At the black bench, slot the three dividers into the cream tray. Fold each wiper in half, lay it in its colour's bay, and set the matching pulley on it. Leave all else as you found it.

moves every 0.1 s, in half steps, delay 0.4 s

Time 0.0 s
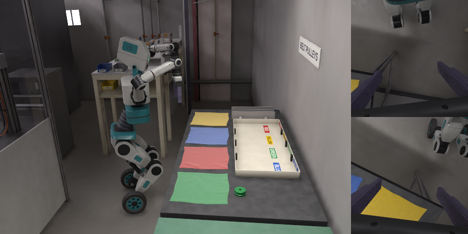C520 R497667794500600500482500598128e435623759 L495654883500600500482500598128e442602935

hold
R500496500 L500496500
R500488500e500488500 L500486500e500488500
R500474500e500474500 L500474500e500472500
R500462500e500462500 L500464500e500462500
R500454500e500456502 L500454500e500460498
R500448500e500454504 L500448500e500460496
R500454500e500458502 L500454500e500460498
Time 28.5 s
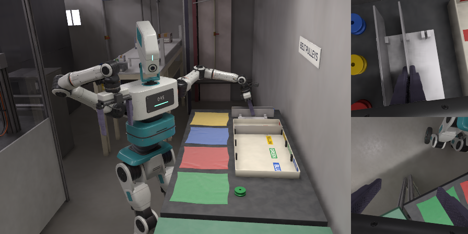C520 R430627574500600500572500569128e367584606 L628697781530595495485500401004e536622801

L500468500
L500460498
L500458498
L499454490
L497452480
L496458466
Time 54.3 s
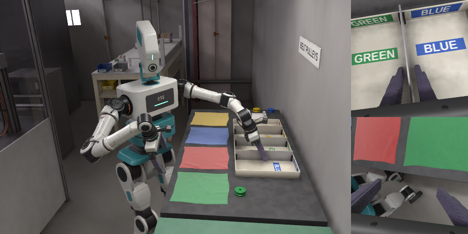C520 R479676591522589540479544413128e398653577 L609701626543590493484500401026e571644705

R558504532498544524500e568484500
R552504529494544524500e564478502
R548504529492542524500e562472504
R544504527491540521500e560474508
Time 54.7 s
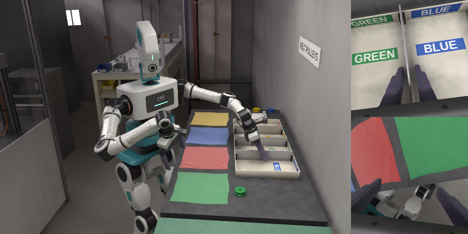C520 R493678598515591538442539429128e414651575 L609701626543590493484500401026e571644705

R540502525489538517500e554474509
R537502520487538515500e548468509
R535502518485536513500e545468511
R531502516485534511500e543472513
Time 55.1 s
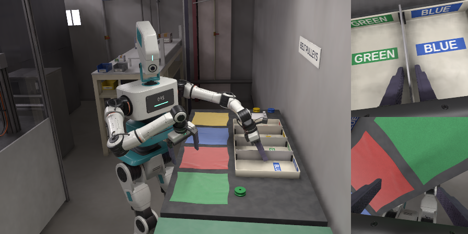C520 R505679604508595530416523451128e429646575 L609701626543590493484500401026e571644705

R527500514485532509500e541476515
R525500512486530507500e537472514
R524500508486528505500e533472514
R520500507488524503500e529478514
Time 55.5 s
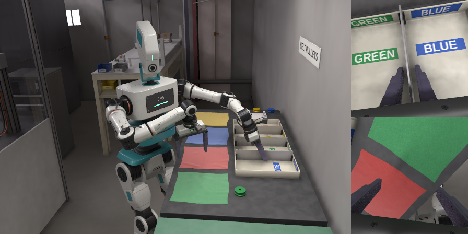C520 R513680609504598518403508475128e441640577 L609701626543590493484500401026e571644705

R516500505488522503500e521482511
R514500503488520501500e521480511
R512498503490516501500e515482509
R510498503492512499500
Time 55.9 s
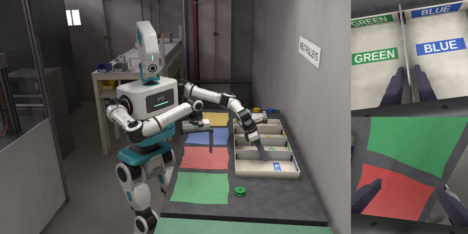C520 R518680611501600507400501497128e449634580 L609701626543590493484500401026e571644705

R506500502494510500500
R504500500
R504498500498502500500
R502500500
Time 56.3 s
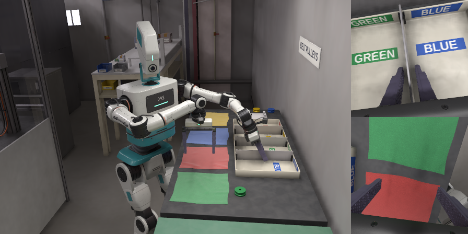C520 R521679612500600499401500511128e454629583 L609701626543590493484500401026e571644705

hold
hold
R500500500500500500495 L500494500
R502500504e502490502 L498468500e500496500
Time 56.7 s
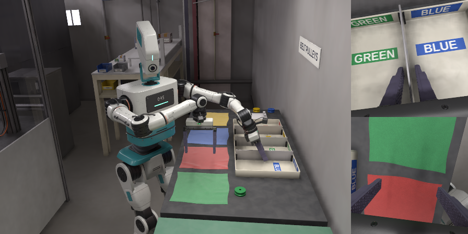C520 R522679612500600496401500515128e455629584 L609701626543590493484500401026e571644705

R503500510500500500490e504484502 L496440500e504474498
R505500512e506486504 L494434502
R505502512500500500495e506490504 L494438504
R505504510e506494504 L492454501
R505504510502500500496e506496504 L490466501500502500503
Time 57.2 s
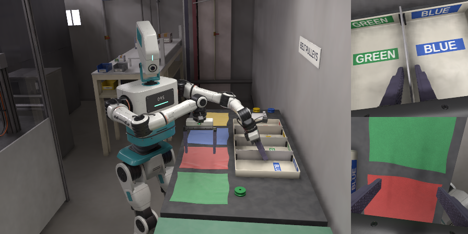C520 R522680612500600496401500515128e456628584 L609698626543590493484500401026e571644705

R503506510 L482480505502514502500
R503506510500500500495 L477488511502528504507
R505506510 L467494520502534504500
R505506508500500500495 L456496527504534504503
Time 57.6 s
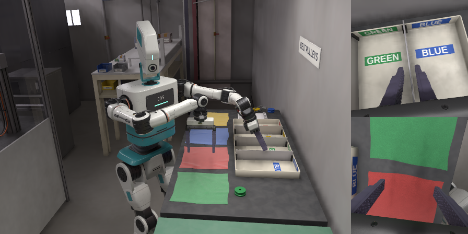C520 R523680615500600496401500515113e457625585 L607685626543590493484500401026e572637704

R503508508 L448496535504534504500
R503510508500500500495 L441498540502534504503
R503510508 L437498544502534504500
R503510508500500500495 L435498546504534506503
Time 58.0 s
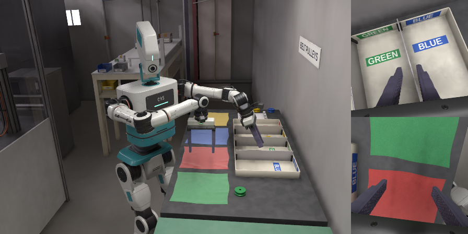C520 R524681617499600497401500515104e458626586 L602681629539591487467500405033e574637711

R504510506 L433498546504534506500
R504510506500500500496 L433500544504534506503
R502510506 L433502540504534504500
R502512504500500500495 L436502534504534504500
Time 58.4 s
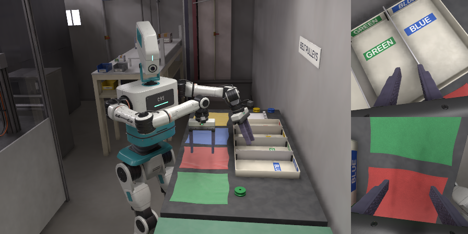C520 R525683619499600497401500515094e459626587 L589681637533592479444501417039e577638724

R502514504 L438504530506534504500
R502514504500500500495 L436508528506534504504
R502514504 L432514528506534502500e499498522
R502514504500500500495 L430516528506532502500
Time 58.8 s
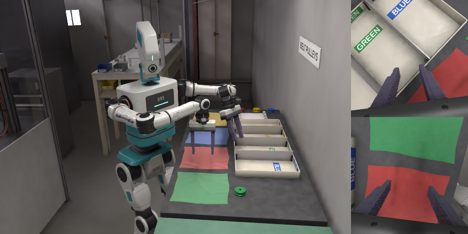C520 R526685620499600497401500515085e460628587 L575680647524593473424501435045e577638735

R502514504 L428522527506532502500
R502514504500500498495 L428526527506534502504
R502514504 L432528526506534502500
R502514502500500500496 L436528524504534502500
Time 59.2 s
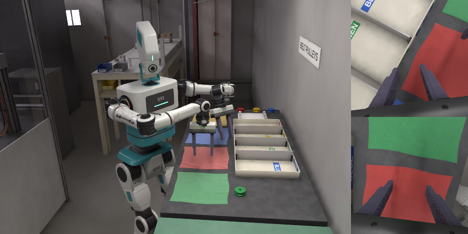C520 R526689621499600497401500515075e461629588 L561682653515594471410501456049e577638740

R502516502 L445530520504534502500
R500516502500500500495 L453532517506534502503
R500516500 L465530512506534502500
R500516500 L477528509504532502500
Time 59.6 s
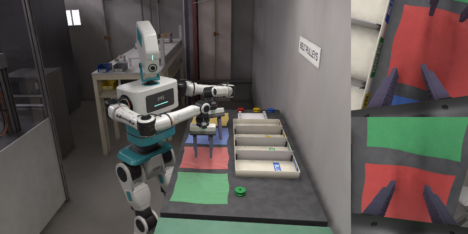C520 R527692622500600497401500515065e461630588 L545687660507596472402502481053e576640742

R500522500 L490530505504520502500
R500526500 L496530502
R500528500 L498528500
R500526500 L500524500
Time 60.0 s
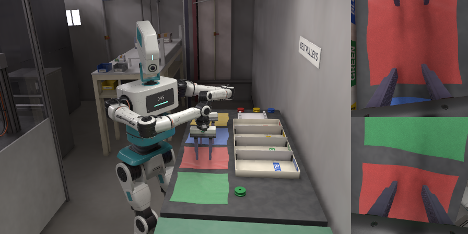C520 R527695622500600497401500515056e461632588 L535694663499597475400501507056e576643742

R500518500 L502516500
R500512500 L502510500
R500508500 L500506500
L500506500
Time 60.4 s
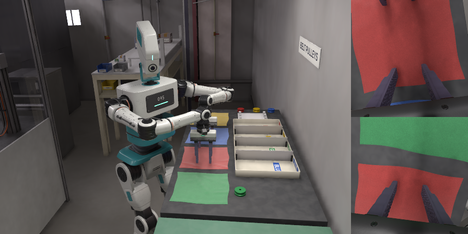C520 R527701622500600497401500515056e461635588 L533700664496597477401500516056e575646743

R500506500
hold
L500506500500500500500
hold
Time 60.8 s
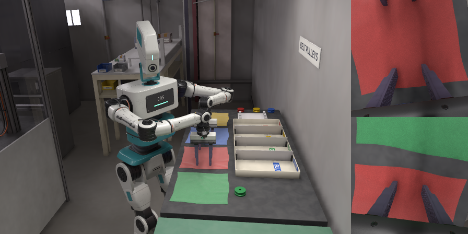C520 R527703622500600497401500515056e461636588 L533703664496597476401500515056e575647744

R500506500500500500490 L500506500500500500490
R500504500500500500490 L500504500500500500490
R500504500500500500490 L500504500500500500490
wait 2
R500504500500500500492 L500504500500500500493
hold
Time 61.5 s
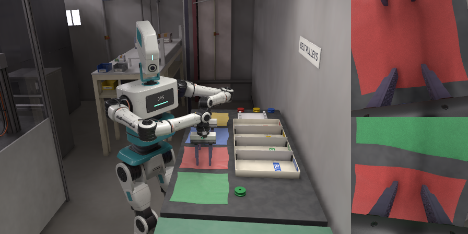C520 R527703622500600497401500515047e461636588 L533703664496597476401500516047e575647744

hold
L502504500500500500504
hold
hold
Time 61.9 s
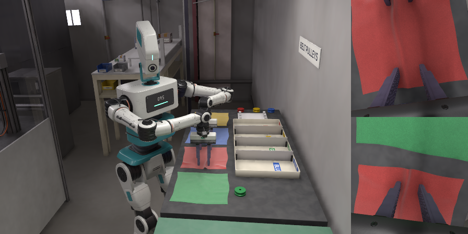C520 R527703622500600497401500515040e461636588 L533703664496597476401500516046e575647744

R502504500500502500492 L502504500502500500492
hold
L502504500500500500490
hold
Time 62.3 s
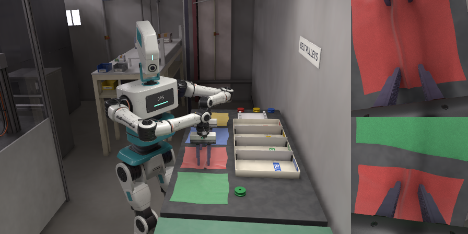C520 R527703622500600497401500515040e461636588 L533703664496597476401500516040e575647744

hold
L500504500500500500504
R500504498500500500493 L500504500500500500495
hold
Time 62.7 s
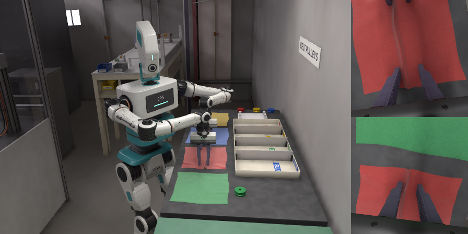C520 R527703622500600497401500516032e461636588 L533703664496597476401500516037e575647744

hold
hold
R500504498498500500492 L500504500502500500490
L500504500502500500490
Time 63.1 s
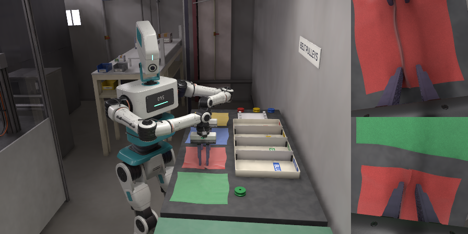C520 R527703622500600497401500516026e461636588 L533703664496597476401500516033e575647744

L502504500500498500503
hold
R500504500500500500492 L500504500500500500494
L500504500500500500490
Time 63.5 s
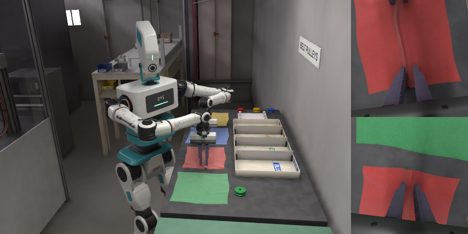C520 R527703622500600497401500516019e461636588 L533703664496597476401500516017e575647744

L500504500500500500490
L500504500500500500490
hold
L500504500502500500504
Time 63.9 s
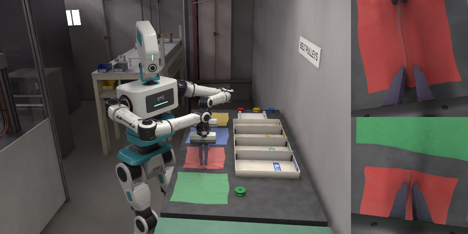C520 R527703622500600497401500516012e461636588 L533703664496597476401500515020e575647744

R502504498500500500494 L500504500502500500495
R502504498500500500494 L500504500500500500493
R502504500500500500494 L500504500500500500493
L500504500500500500495
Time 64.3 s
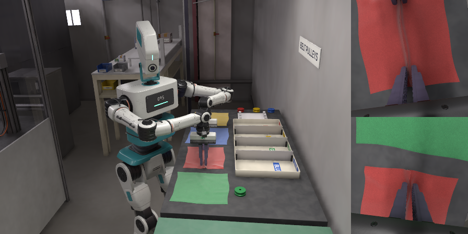C520 R527703622500600497401500516011e461636588 L533703664497597476401500515013e575647744

hold
hold
hold
hold
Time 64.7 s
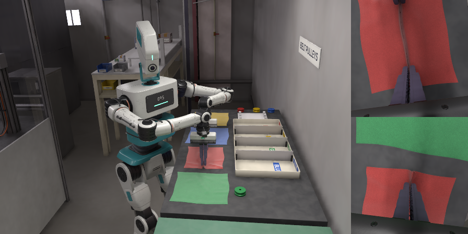C520 R527703622500600497401500516003e461636588 L533703664497597476401501515003e575647744

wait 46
R502494498 L500494500
R502482498 L500482500
R500472500 L500472500
R498468500 L500468500e506478496
R500464500498500500500 L500466500498500502500
